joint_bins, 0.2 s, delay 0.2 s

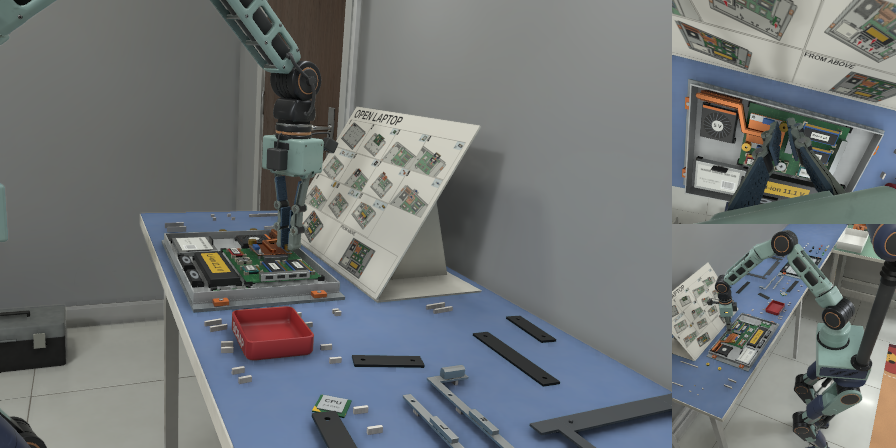R joints 32 45 25 93 -24 47 -9, 554 -138 44, 1 0 -100, 21 -98 0, 14. Torso joints 362. Base. Camera -89 -987 329, 65 73 -23, 76 -65 7

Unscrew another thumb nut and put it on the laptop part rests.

137 134 143 127 111 134 61 0 128 128 128 128
